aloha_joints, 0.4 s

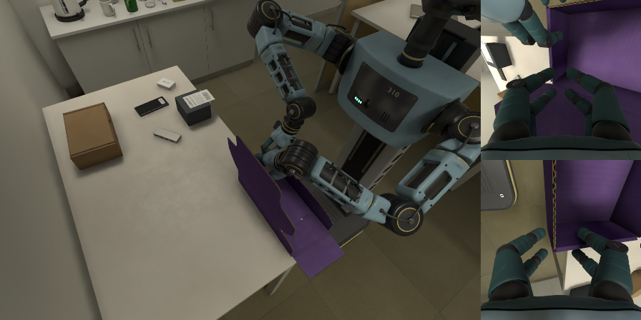R joints 115 33 -124 128 80 -68 94, 395 -117 866, 25 -10 -96, 97 2 25, 45, tips 19 -30 131, 19 31 131, -19 26 131, -19 -30 131. L joints 57 13 -48 89 71 -90 -32, 491 -52 934, 0 -53 -85, 2 84 -53, 14, tips 18 16 131, 19 -15 131, -19 -14 131, -19 14 131. Torso joints 639. Base. Camera 826 298 1618, -34 -49 -80, -84 54 3
[0.999, 0.232, -0.841, 1.557, 1.241, -1.573, -0.563, 0.13, 0.018, 0.016, 0.131, 0.019, -0.015, 0.131, -0.019, -0.014, 0.131, -0.019, 0.014, 0.131, 2.012, 0.571, -2.157, 2.235, 1.392, -1.190, 1.635, 0.40, 0.019, -0.030, 0.131, 0.019, 0.031, 0.131, -0.019, 0.026, 0.131, -0.019, -0.030, 0.131, 0.639, 0.000, 0.000, 0.000]

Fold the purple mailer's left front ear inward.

[0.778, 0.607, -0.653, 1.916, 1.440, -1.592, -0.620, 0.15, 0.018, 0.017, 0.131, 0.019, -0.017, 0.131, -0.019, -0.017, 0.130, -0.019, 0.016, 0.131, 2.035, 0.642, -2.042, 2.081, 1.729, -1.222, 0.956, 0.40, 0.019, -0.030, 0.131, 0.019, 0.030, 0.131, -0.019, 0.029, 0.131, -0.019, -0.030, 0.131, 0.640, 0.000, 0.000, 0.000]
